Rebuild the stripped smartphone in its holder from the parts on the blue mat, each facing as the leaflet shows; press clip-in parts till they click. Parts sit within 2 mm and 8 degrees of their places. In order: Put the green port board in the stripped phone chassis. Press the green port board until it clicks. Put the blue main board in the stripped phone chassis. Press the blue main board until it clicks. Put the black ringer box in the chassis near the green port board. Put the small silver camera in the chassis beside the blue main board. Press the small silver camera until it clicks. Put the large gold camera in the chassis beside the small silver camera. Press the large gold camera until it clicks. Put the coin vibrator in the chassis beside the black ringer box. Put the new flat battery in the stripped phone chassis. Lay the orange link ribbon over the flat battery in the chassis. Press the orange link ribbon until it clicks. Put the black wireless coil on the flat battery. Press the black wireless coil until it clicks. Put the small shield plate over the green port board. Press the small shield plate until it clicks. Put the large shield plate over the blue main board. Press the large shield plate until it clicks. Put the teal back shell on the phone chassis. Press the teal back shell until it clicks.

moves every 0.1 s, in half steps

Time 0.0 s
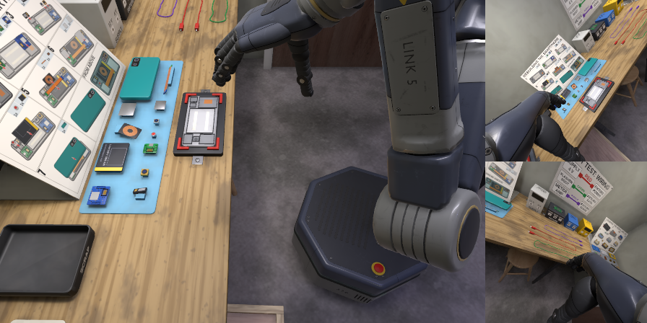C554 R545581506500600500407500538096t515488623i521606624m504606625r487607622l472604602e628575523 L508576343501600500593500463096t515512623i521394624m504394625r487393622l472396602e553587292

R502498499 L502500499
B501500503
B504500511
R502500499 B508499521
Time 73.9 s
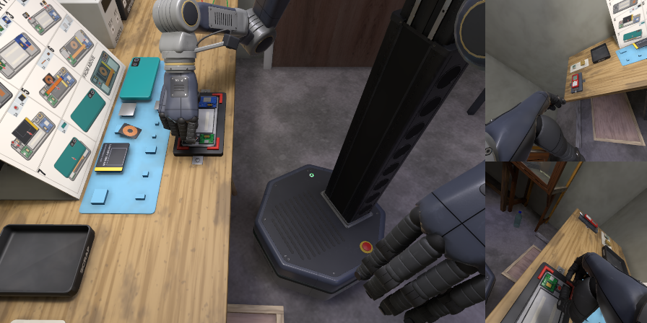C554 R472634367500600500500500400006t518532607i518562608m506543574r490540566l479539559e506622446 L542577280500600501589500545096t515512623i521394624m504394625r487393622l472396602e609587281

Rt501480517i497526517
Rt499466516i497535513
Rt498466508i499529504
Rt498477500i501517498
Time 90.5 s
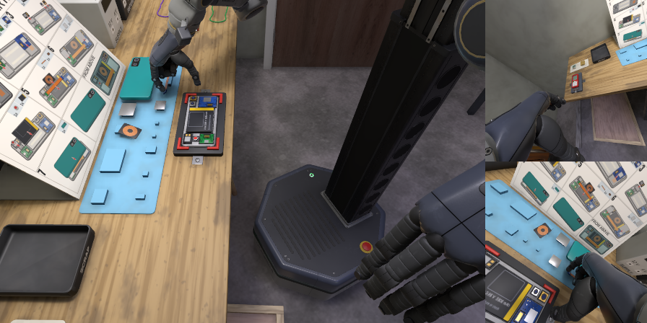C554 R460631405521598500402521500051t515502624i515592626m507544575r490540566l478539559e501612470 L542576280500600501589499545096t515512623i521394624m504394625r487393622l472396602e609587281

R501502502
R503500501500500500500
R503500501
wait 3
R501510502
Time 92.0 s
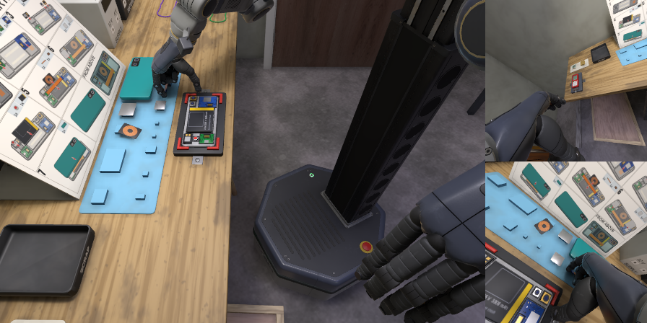C554 R460636406521598500402521500051t515502624i515592626m507544575r490540566l478539559e506614471 L542577280500600501589500545096t515512623i521394624m504394625r487393622l472396602e609587281

R496500514
R495500515
R495500515
R495500515
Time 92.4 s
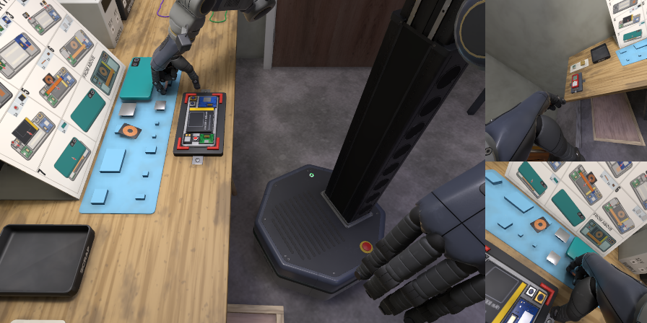C554 R459636408521598500402521500051t515502624i515591626m507544575r490540566l478539559e507613472 L542577280500600501589500545096t515512623i521394624m504394625r487393622l472396602e609587281

R496500514i499501499
R496500514
R496500514
R497500515
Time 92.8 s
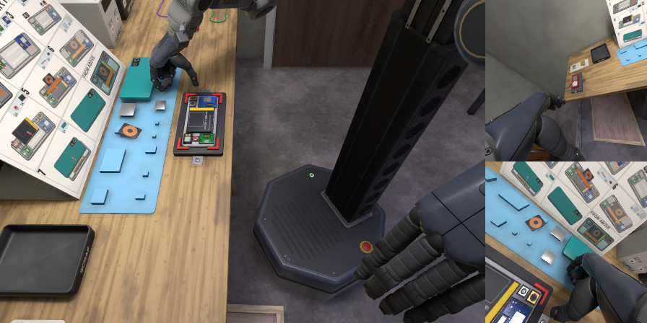C554 R457637411521598500402521500051t515502624i515592625m507544575r490540566l478539559e508613474 L542577280500600501589499545096t515512623i521394624m504394625r487393622l472396602e609587281

R501500518
R502500520i501500501
R503500521e512494514
R503500521i500499501
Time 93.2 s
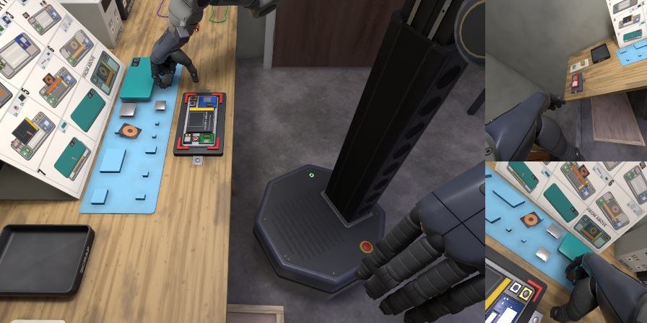C554 R457636415521598500402521500051t515502624i516593626m507544575r490540566l478539559e511613476 L542576280500600501589500545096t515512623i521394624m504394625r487393622l472396602e609587281

R502500520
R503494512
R503488505
R501478502
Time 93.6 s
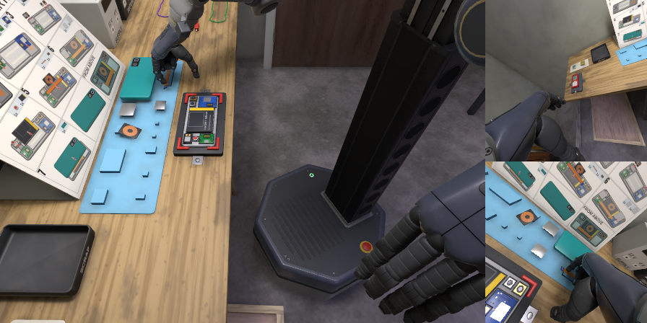C554 R458635418521598500402521500051t515502624i515592626m507544575r490540566l478539559e513612477 L542576280500600501589500545096t515512623i521394624m504394625r487393622l472396602e609587281

R501472502
R503482501
Ri500500499
hold
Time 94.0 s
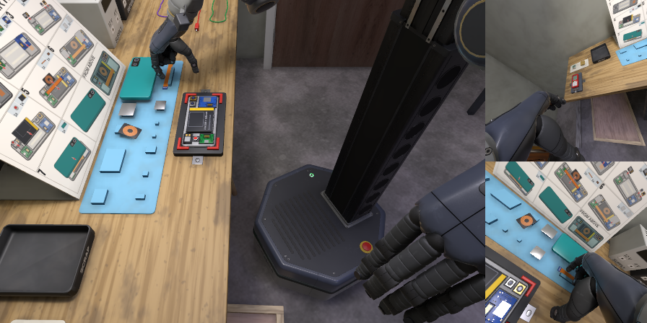C554 R458632418521598500402521500051t515502624i515591626m507544575r490540566l478539559e510611477 L542577280500600501589500545096t515512623i521394624m504394625r487393622l472396602e609587281

hold
R499494503t500502499i500497497
R500488507501500502500t500507495i500488484
R497486518500502504500t501511487i501488483
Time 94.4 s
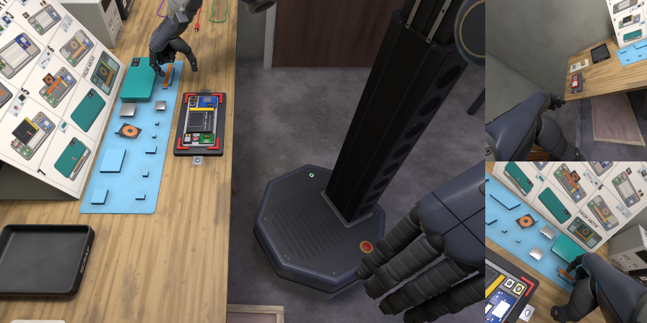C554 R457630418520598500402520500044t515505623i515585620m507544575r490540566l478539559e510611477 L542576280500600501589500545096t515512623i521394624m504394625r487393622l472396602e609587281

R493490532500502507500t500511484i501490487
R491496540501502509500t501509487i502490496
R490502543503502510500t501511493i502490499e535496521
R488506544503502510500t501509498i501495500e538496522
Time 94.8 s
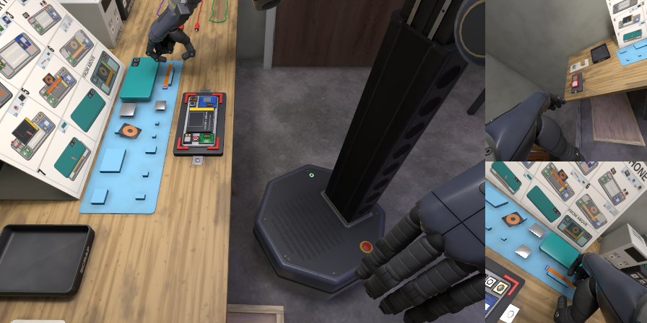C554 R455629426514599501401514502023t517519607i517570608m507544575r490540566l478539559e516610481 L542576280500600501589500545096t515512623i521394624m504394625r487393622l472396602e609587281

R488510544502502511500t501510499i500495500e544498516
R490514543502502511500t500498500i500499500m500500499
R492514542502502508500t499499499i500496498m500500497r500500498l501500499
R491514540502502508500t500500501i500498500m499500500r500500501l501500501
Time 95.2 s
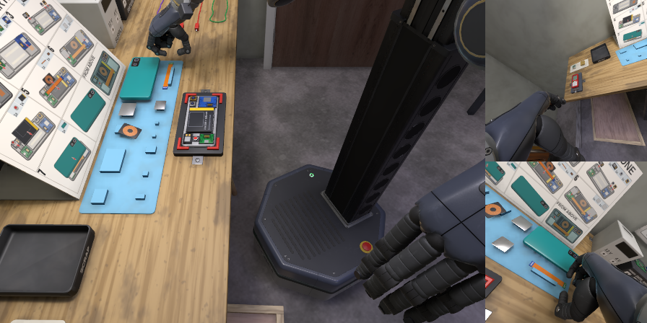C554 R452632435507600502400507504017t517523606i517567607m507544573r490540565l479539559e526610484 L542576280500600501589500545096t515512623i521394624m504394625r487393622l472396602e609587281

R489514537501502509500t500503500m500500501r500500501l500500501e519450554
R491516533501502509500t501504500l500500501e497400592
R494520534501502506500t500502499i500497499e490392582
R496518525500502504500t500505498i501494498m500500497r500500497l500500498e491422549
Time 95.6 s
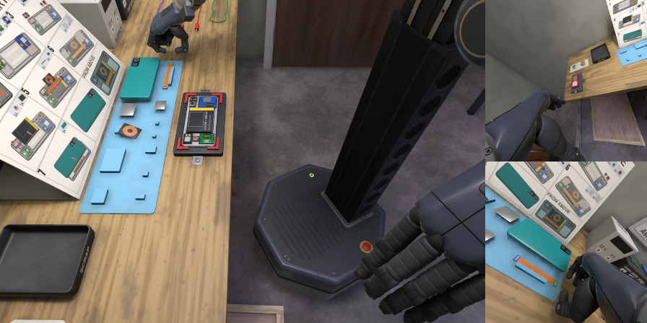C554 R449636443501600504400501505012t517528606i518565607m507544574r490540566l479539560e527594499 L542576280500600501589500545096t515512623i521394624m504394625r487393622l472396602e609587281

R499514514t500501500i500499500m499500500r500500499l500500499e497460523
R501508506i499502501m500500501r500500501l500500501e497480511
R501502502501500502500i499504501m500500502l500500501e493482508
R500500500r500500501e491482508
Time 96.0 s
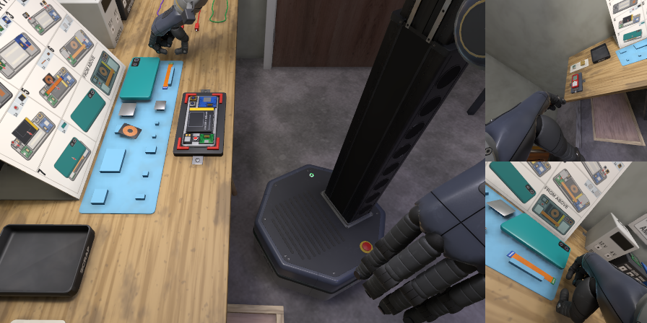C554 R449638445500600504400500506010t517529606i518564608m506544574r490540566l478539560e526587503 L541576280500600501589499545096t515512623i521394624m504394625r487393622l472396602e609587281

R501500502i500501500e491482508
Re494488506
hold
hold
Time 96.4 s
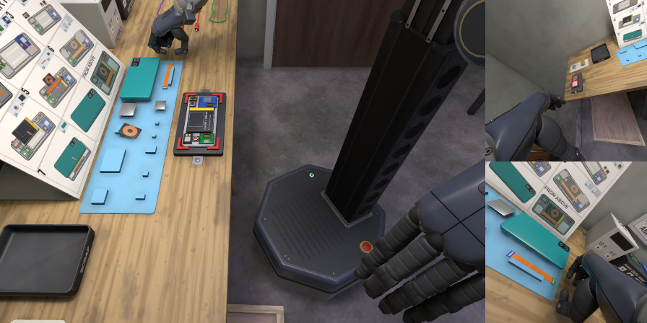C554 R449639445500600504400500506011t517529606i518565608m506544574r490540566l478539560e525584504 L541576280500600501589499545096t515512623i521394624m504394625r487393622l472396602e609587281

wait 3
R502500499
hold
hold
R503498501t500499500i500501500
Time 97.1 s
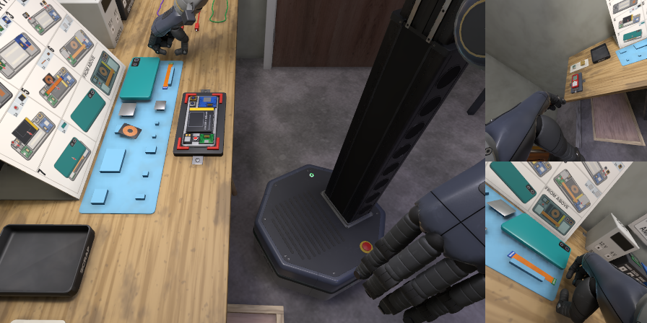C554 R449639445500600504400500506011t517529606i518565608m506544574r490540566l478539560e525584503 L541576280500600501589499545096t515512623i521394624m504394625r487393622l472396602e609587281

R504494495t499491500i499509500e490488503
R506488490499500498500t498484506i497517507e478478506
R508486474499498494500t498483513i498522517e461476504
R513484458498498492500t501482516i499514515e451486496
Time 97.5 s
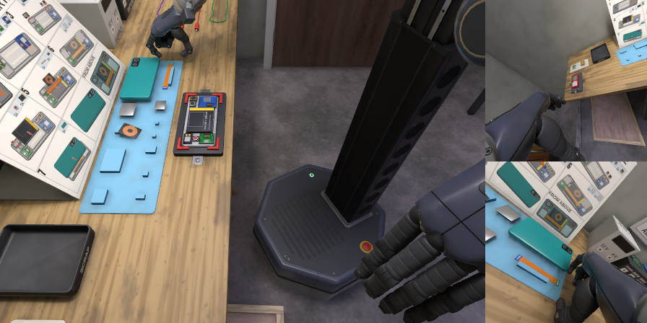C554 R450636440503600503400503505038t515512616i515587621m506544574r490540566l478539560e520581504 L542576280500600501589500545096t515512623i521394624m504394625r487393622l472396602e609587281

R514484448498498492500t501489511
R516488444498498489500i500503502
R517490442498498489500
R519490441497498490500t500498501
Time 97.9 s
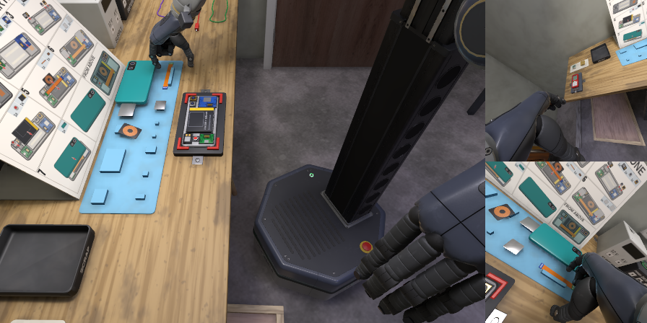C554 R454634427510599502401510503049t517504624i515592625m506544574r490540566l478539560e508583500 L541576280500600501589499545096t515512623i521394624m504394625r487393622l472396602e609587281

R519492441496496489500
R517496442497498488500t498499500e448526458
R515500445498498489500e453524458
R513502454498498492500t499500500e460516463
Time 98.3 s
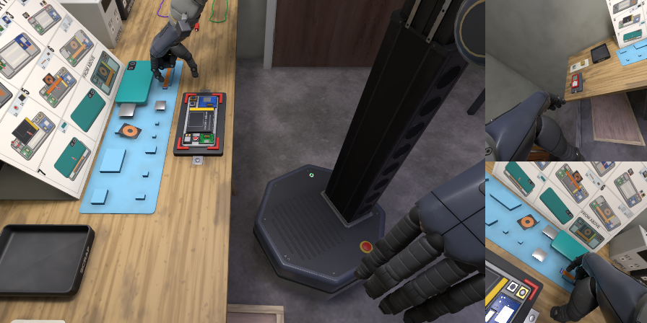C554 R458633415519598500402519501051t515502624i515592625m506544574r490540566l478539560e497587491 L541576280500600501589500545096t515512623i521394624m504394625r487393622l472396602e609587281

R510506469499498494500e473510474
R508508482e487506485
R503506494
hold
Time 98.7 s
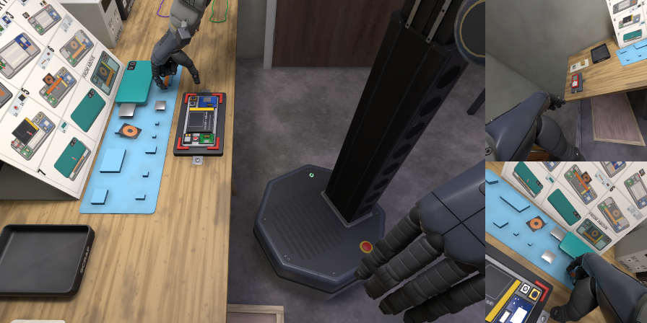C554 R459635411521598500402521501051t515502624i515592625m506544574r490540566l478539560e493589487 L542576280500600501589500545096t515512623i521394624m504394625r487393622l472396602e609587281

hold
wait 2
R503500501
R503506501
R501510502
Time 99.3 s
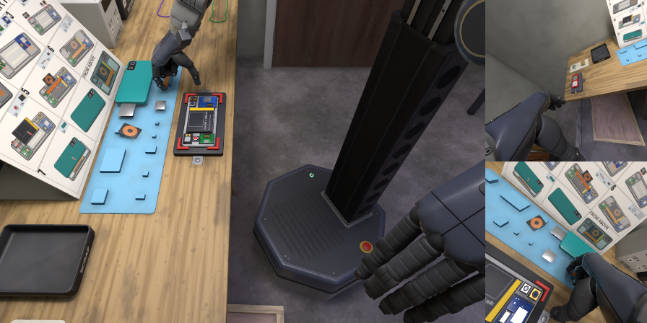C554 R459636411521598500402521501051t515502624i515592625m506544574r490540566l478539560e493589487 L542576280500600501589500545096t515512623i521394624m504394625r487393622l472396602e609587281

R501508502
R501504502
R501502502
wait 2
R502500503
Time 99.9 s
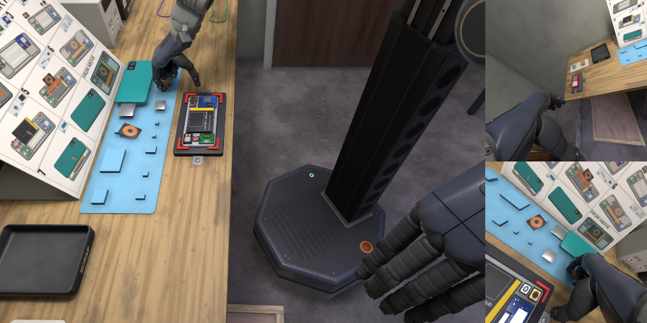C554 R459637411520598500402520501051t515502624i515591625m506544574r490540566l478539560e494590487 L542576280500600501589500545096t515512623i521394624m504394625r487393622l472396602e609587281

R502500508
R500500512
R496500514
R497500515i500501500
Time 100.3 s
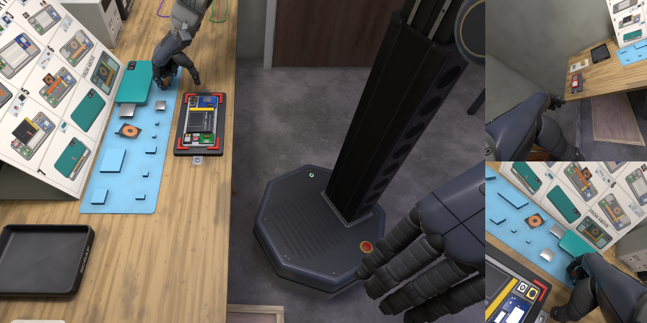C554 R458637413520598500402520500051t515502624i515591625m506544574r490540566l478539560e495589489 L542577280500600501589500545096t515512623i521394624m504394625r487393622l472396602e609587281

R498500517
R500500516
R501500518
R501500518
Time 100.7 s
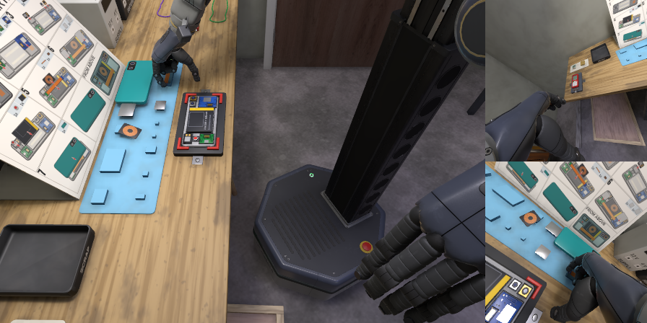C554 R458636416520598500402520500051t515502624i515592625m506544574r490540566l478539560e498589491 L542577280500600501589500545096t515512623i521394624m504394625r487393622l472396602e609587281

R502498515
R502494511i499500500
R500488504
R501478502
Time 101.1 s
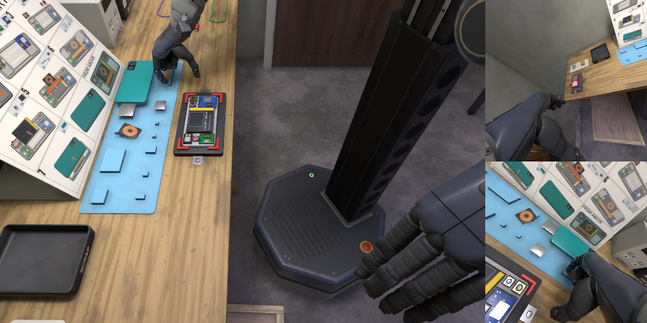C554 R458635418521598500402521501051t515502624i515592625m506544574r490540566l478539560e500588493 L542576280500600501589500545096t515512623i521394624m504394625r487393622l472396602e609587281

R503472501
R503482501
hold
hold
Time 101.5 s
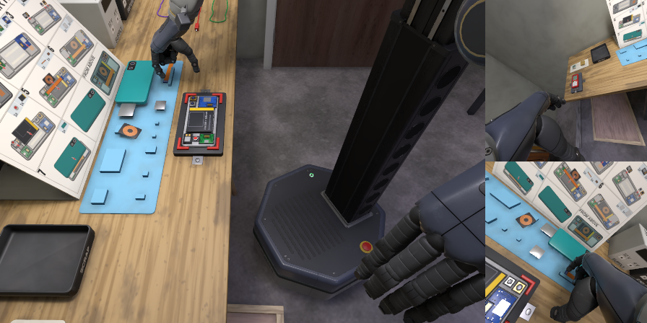C554 R458632418520598500402520501051t515502624i515592625m506544574r490540566l478539560e499587493 L542576280500600501589500545096t515512623i521394624m504394625r487393622l472396602e609587281

R499494503t500502499i500497498
R500488507t501506495i501489486
R497486518500502504500t500511487i501487482e507486512
R494488529501502506500t500511484i501490486
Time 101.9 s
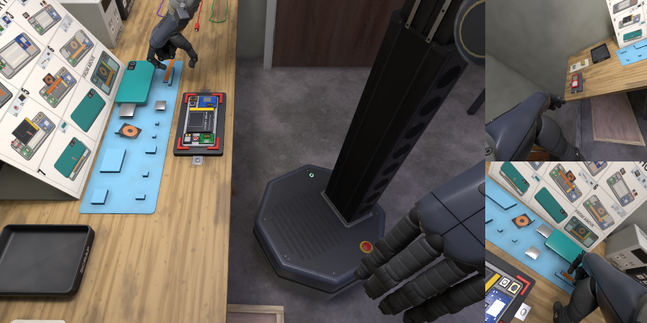C554 R457629421519598500402519502035t516511616i516579610m506544574r490540566l478539560e499585494 L542577280500600501589499545096t515512623i521394624m504394625r487393622l472396602e609587281

R492496539502502508500t500510487i501490494
R491502544502502511500t501511493i501490499
R489506545502504511500t501510498i501490500
R488510544501504509500t502510499i501495500
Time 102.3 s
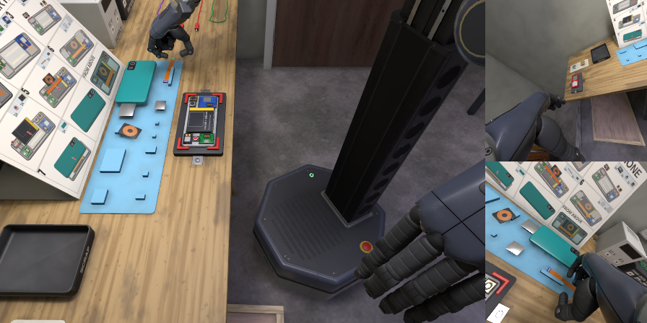C554 R454630430512599501401511504017t517524607i517567608m506544574r490540566l478539560e508584499 L542576280500600501589500545096t515512623i521394624m504394625r487393622l472396602e609587281

R488514544501504509500t500501500i500499500
R488514544503502510500t500499499i501497498m500500498r500500498l501500499e541494515
R490516543503502510500t500499500i500499500m499500500r500500499l501500500e538490515
R491518540503504510500t501503500m500500501r500500501e538494513
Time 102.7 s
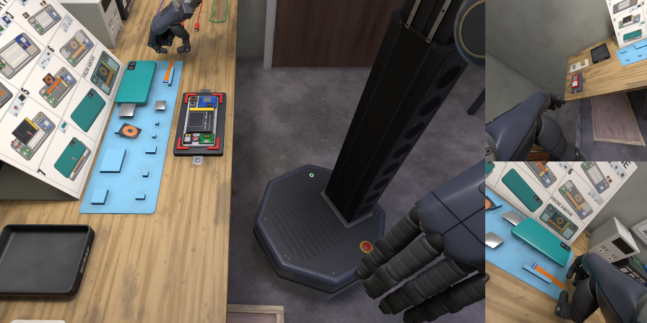C554 R451633439506600502400506506014t517525606i518565607m506544573r490540565l479539559e518583503 L542576280500600501589499545096t515512623i521394624m504394625r487393622l472396602e609587281

R491518537502504508500t500503500m500500501r500500501e528486512
R492518530501502506500t500503499i500496499m500500499r500500499l500500499e515474514
R496516521500500504500t500501500i500499500m500501500r499500500l499500500e508476509
R500512512t500503499i500497499m500500499r500500499l500500499e501482506
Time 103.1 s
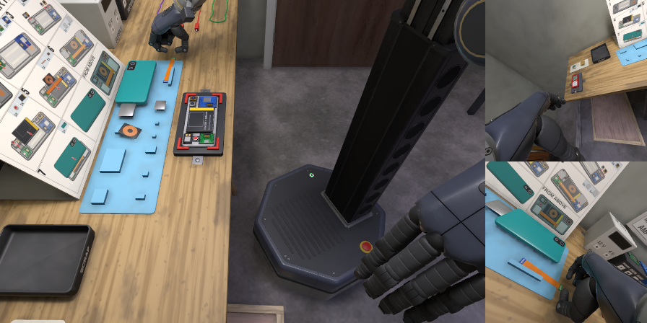C554 R449638445501600503400501507010t517529606i518564607m506544574r490540566l478539559e522579505 L541576280500600501589499545096t515512623i521394624m504394625r487393622l472396602e609587281

R500506504t500500501i500501501m500500501r500500501l500500501e494482506
R501502502e490482503
Re490482503
Ri500501500e490484503
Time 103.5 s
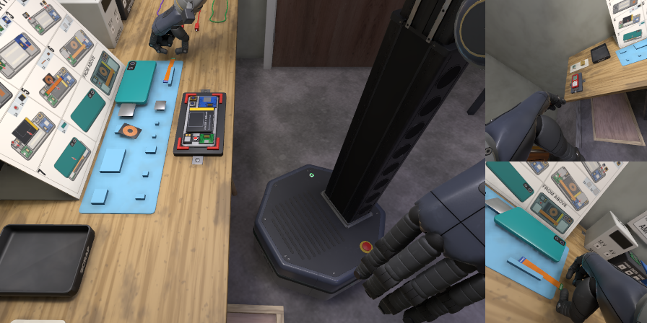C554 R449639446501600503400500507010t517529607i518565608m506543574r490540566l478539560e520575506 L541576280500600501589499545096t515512623i521394624m504394625r487393622l472396602e609587281

hold
hold
hold
R501504502501502502500e494492501
R503510501e489488502
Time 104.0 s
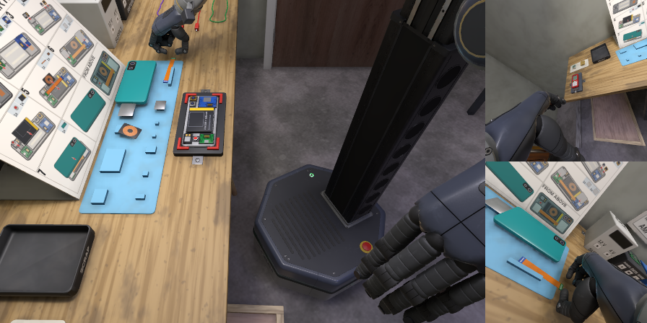C554 R449639446500600504400500508011t517529607i518565608m506543574r490540566l478539560e519573507 L541576280500600501589499545096t515512623i521394624m504394625r487393622l472396602e609587281

R502518499e487490501
R502522499e492502498
R503518501e499506498
R503512501e502506499
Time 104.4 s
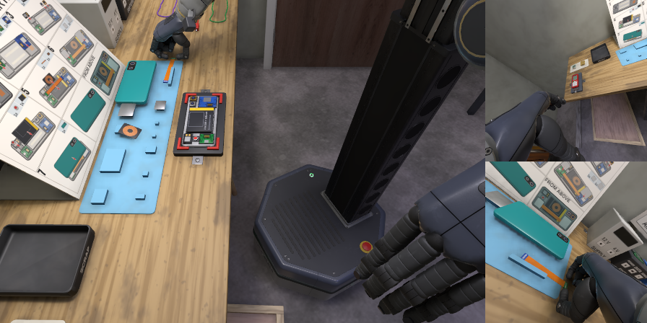C554 R449643446500600504400500508011t517529607i518565608m506543574r490540566l478539560e517573506 L541576280500600501589499545096t515512623i521394624m504394625r487393622l472396602e609587281

Re502506499
hold
R500502500
hold
Rt500504501i500495500
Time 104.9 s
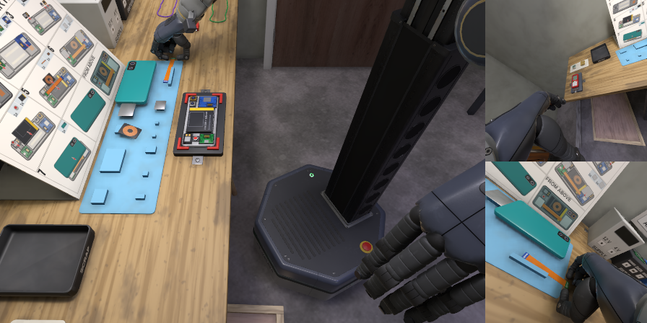C554 R449644445500600504400500508010t517529606i518565608m506543574r490540566l478539560e517573506 L542576280500600501589500545096t515512623i521394624m504394625r487393622l472396602e609587281

R501502502
Ri501495500
Rt501504500i501494500
hold
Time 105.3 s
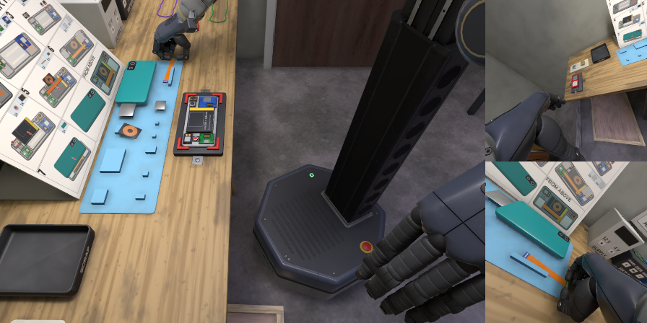C554 R450644445500600504400500508005t517532607i519559608m506543574r490540566l478539560e518573506 L542576280500600501589500545096t515512623i521394624m504394625r487393622l472396602e609587281

Ri500494500
Rt500503500i500494499
Rt500500499i500498498r500500499l500500499
Rt501503498i501496496m500500497r500500497l501500497
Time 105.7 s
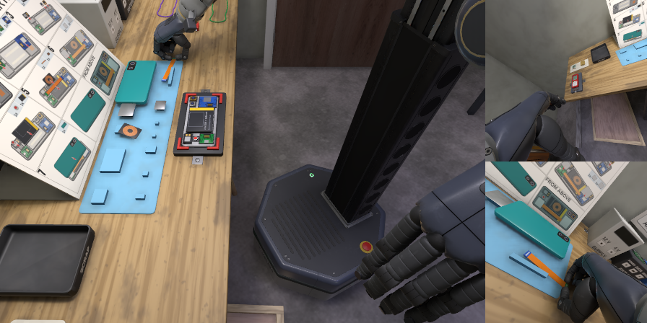C554 R449644445500600504400500508002t517533607i518556609m506543574r490540566l478539560e518573506 L542576280500600501589500545096t515512623i521394624m504394625r487393622l472396602e609587281

hold
Rt501504498i501494497m500500497r500500497l501501497
Rm500500497r500500497l501500497
Rt500503499m500500497r500500497l501500498
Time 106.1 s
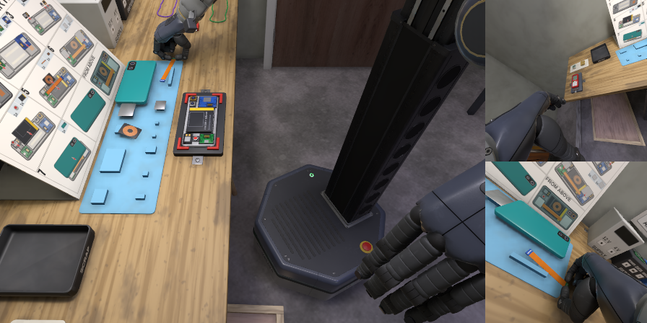C554 R449644445500600504400500508002t518534606i518557608m506544570r490540562l479540556e518573506 L542576280500600501589500545096t515512623i521394624m504394625r487393622l472396602e609587281

Rm500500497r500500497l500500498
hold
Rm500500497r500501497l500500498
Re510518497
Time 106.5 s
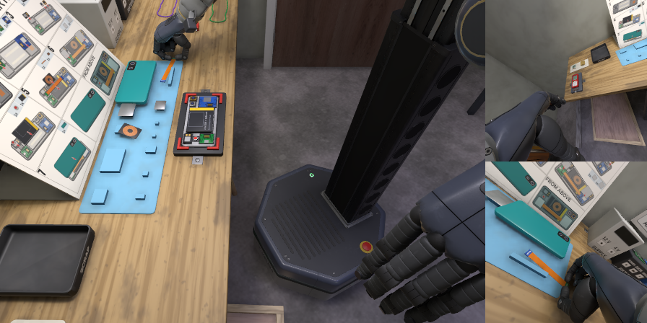C554 R449644445500600504400500508002t518534606i518557609m506544568r490540560l479540554e518573506 L542576280500600501589500545096t515512623i521394624m504394625r487393622l472396602e609587281

Rm500500497r500501498l500501498e520532495
Re524538493
R500500500m500501498r499501499e521534492
R500492500e515524494
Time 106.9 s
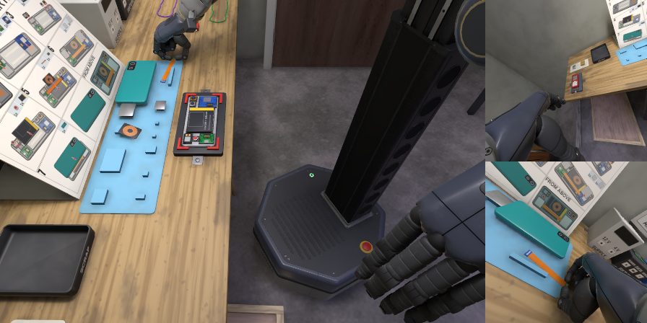C554 R449643445500600504400500508002t518533606i518557609m506544564r490541557l478541552e522580505 L542576280500600501589500545096t515512623i521394624m504394625r487393622l472396602e609587281

R501480502m500501499r500501499l500501499
R501464502t500502498i501495497r500501499l500501500
R502462496499494503500t500501498i501496498m500500502r500501501l500500501
R507468489498486501500m500499503r500500502l501499502
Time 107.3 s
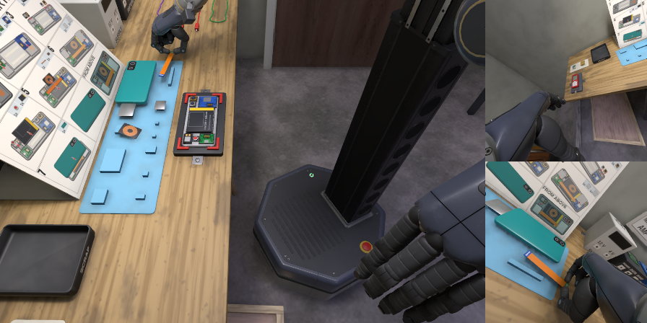C554 R449637445499600504400499506003t518533607i518557608m506545564r490542557l478541552e523579505 L541576280500600501589499545096t515512623i521394624m504394625r487393622l472396602e609587281

R512476477500472500500m500499503r500499503l501499502
R516480463500454500500t499501499m500500503l501500502
R522482450499438498500
R525486444499430498500e475422512
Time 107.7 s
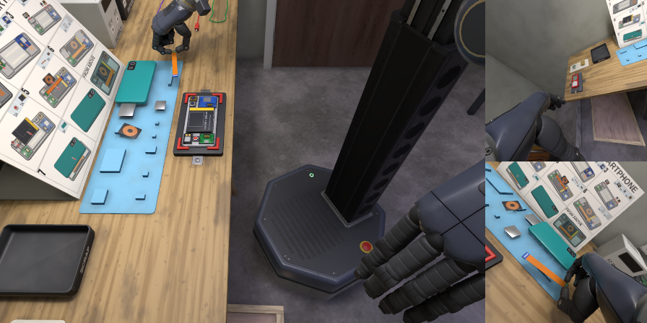C554 R452633437499600503404500473003t517533606i519557608m506544567r490541560l479541554e521569508 L541576280500600501589500545096t515512623i521394624m504394625r487393622l472396602e609587281

R524490442498428501500e458410503
R525492439497426499500t500503499m500500499e442404492 Le500500500
R524494442499428498500t500503498i500495497r500501499l500500499e431404480
R521496449497436499500i501495497m500500498r500501498e423406463
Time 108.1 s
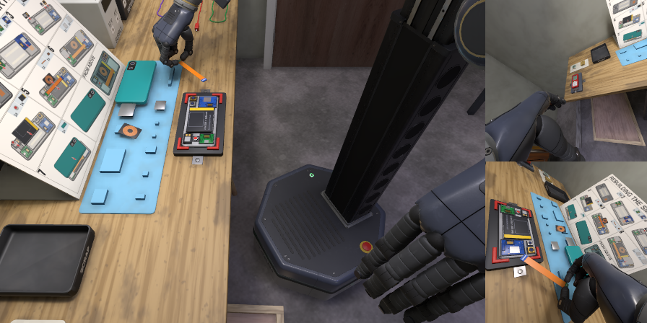C554 R457631425498600502428500431003t517533607i519556608m506544567r490541560l479541554e509549506 L542576280500600501589500545096t515512623i521394624m504394625r487393622l472396602e609587281

R519498452497440499500t500504497i501494497m500500497l500501498e431430461
R517498453500442500500r500501498e456500479
R519498452499440498500m500501498l500501498e474560494
R523498448499436498500t500503498i501495497
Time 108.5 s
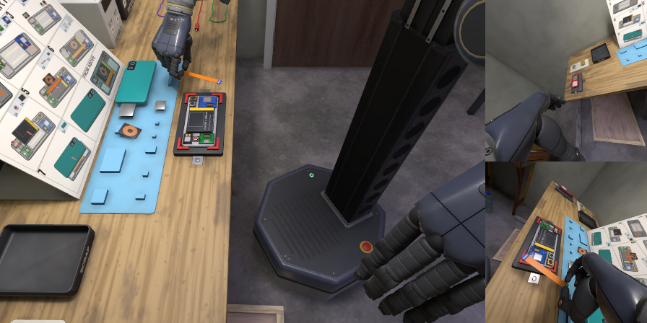C554 R461631414498600502466501406002t517533607i518557609m506544564r490543557l478542552e498546501 L541577280500600501589499545096t515512623i521394624m504394625r487393622l472396602e609587281

R524500442499430498500i501494497
R523502440499426498500i501495497e437552458
R523502440499426498500i501494497
R525502439502426499500t500504497r499500499
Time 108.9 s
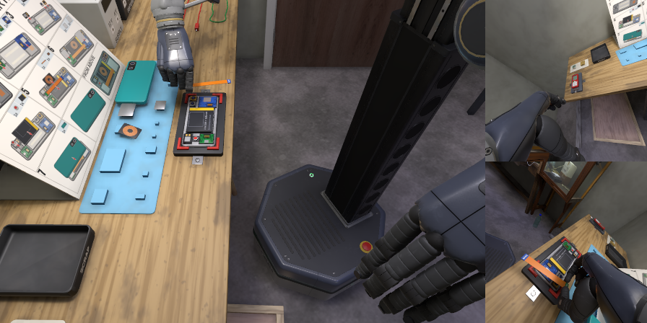C554 R467631400499600500527500404003t517533607i518557609m506545564r490543557l478542551e485558492 L541576280500600501589499545096t515512623i521394624m504394625r487393622l472396602e609587281

R525502439502426499500m500500499e424524419
R525504439502426499500e427516408
R525506439502426499500e433518396
R525506439500426500500e441516386
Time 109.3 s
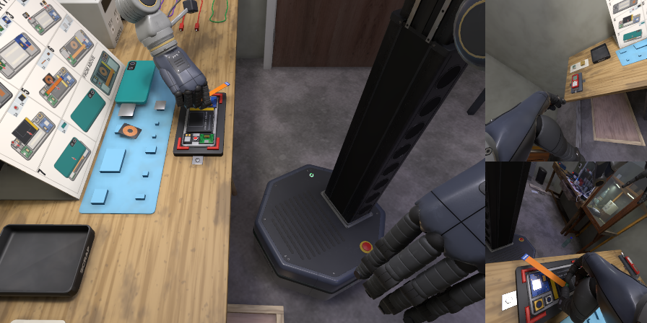C554 R471632388500600501570501429003t517533607i518557609m506545563r490543556l478542551e469563472 L541576280500600501589500545096t515512623i521394624m504394625r487393622l472396602e609587281

R523508440500426500500e451508383
R523508443502432499500e462508379
R521510449502438499500e475508385
R517512462501450502500e488506410
